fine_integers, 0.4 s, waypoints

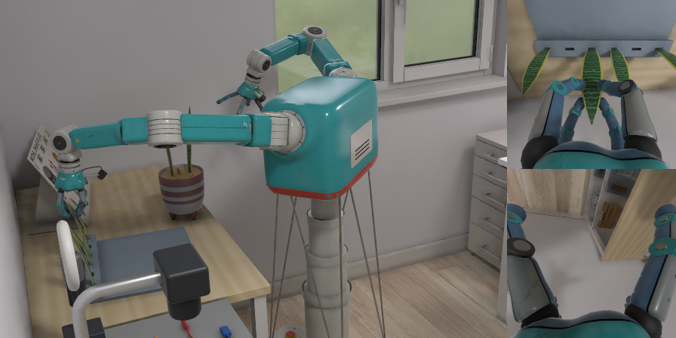R 418 -195 256, 35 9 -93, 89 27 37, 126, tips 0 -94 107, 94 0 109, 0 95 109, -95 0 109. L 513 614 183, 6 6 -100, -100 1 -6, 28, tips 0 21 123, 20 0 123, 0 -21 123, -21 0 123. Base. Camera -779 1820 920, 47 -81 -35, -88 -48 -5
41812,-19507,25611,17156,23073,4243,12610,0,-9436,10746,9396,0,10937,0,9542,10868,-9543,0,10868,51290,61352,18315,-21511,21748,-50,2789,0,2059,12295,2021,0,12341,0,-2070,12326,-2120,0,12335,0,0,0

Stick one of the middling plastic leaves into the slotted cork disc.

41797,-19500,25610,17126,23117,4215,12610,0,-9489,10761,9624,0,10748,0,9495,10876,-9488,0,10828,51268,61350,18261,-21512,21749,-48,1319,0,1255,12298,1110,0,12355,0,-1269,12334,-1267,0,12342,-21,0,0
